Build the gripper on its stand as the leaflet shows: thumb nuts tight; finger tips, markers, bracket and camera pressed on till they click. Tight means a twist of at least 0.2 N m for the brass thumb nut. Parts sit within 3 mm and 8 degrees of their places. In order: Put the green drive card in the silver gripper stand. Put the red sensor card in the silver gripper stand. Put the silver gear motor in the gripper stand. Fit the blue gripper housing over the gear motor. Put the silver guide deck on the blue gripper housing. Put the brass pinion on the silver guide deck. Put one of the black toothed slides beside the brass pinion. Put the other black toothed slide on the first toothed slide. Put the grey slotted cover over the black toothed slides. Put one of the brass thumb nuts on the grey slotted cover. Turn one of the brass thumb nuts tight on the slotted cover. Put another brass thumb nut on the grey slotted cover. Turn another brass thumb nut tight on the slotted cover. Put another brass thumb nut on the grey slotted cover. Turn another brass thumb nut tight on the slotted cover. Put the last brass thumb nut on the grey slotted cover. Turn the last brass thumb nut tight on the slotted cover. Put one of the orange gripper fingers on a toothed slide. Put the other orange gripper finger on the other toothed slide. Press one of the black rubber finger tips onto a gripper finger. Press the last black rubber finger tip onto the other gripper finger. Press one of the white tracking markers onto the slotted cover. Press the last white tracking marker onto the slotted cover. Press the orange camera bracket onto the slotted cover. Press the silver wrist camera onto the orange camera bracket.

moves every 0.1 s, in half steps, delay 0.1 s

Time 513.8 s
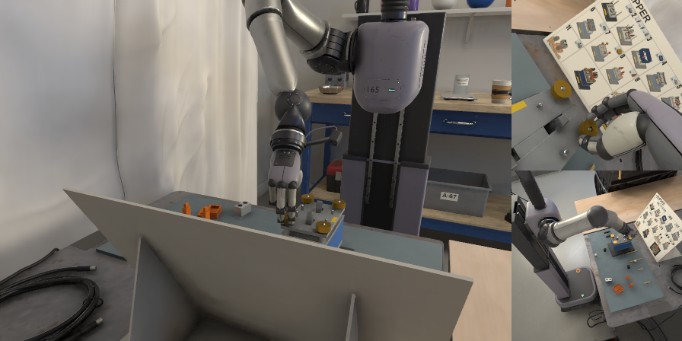C518 R515570397501600500466500406018t512524604i520555605m505554605r492535548e505471467

R502498500500630502500
R502498500502630502500
R502498500502630500500
R502498500500630500500
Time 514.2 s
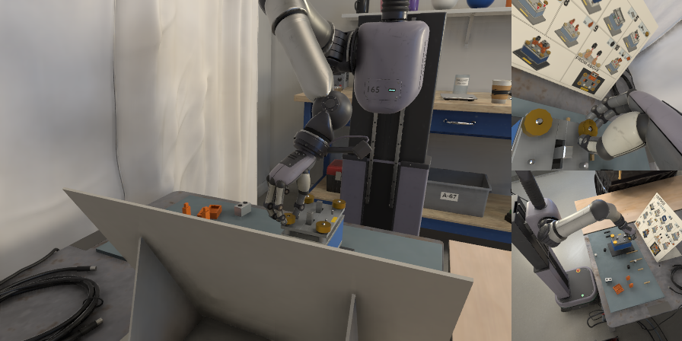C518 R515570397500600500409500459018t512524604i521555605m505554605r492536547e514474458

R502498500500630500500
R502498500500630502500
R502498500502628500500
R502498500502610500500i498491497
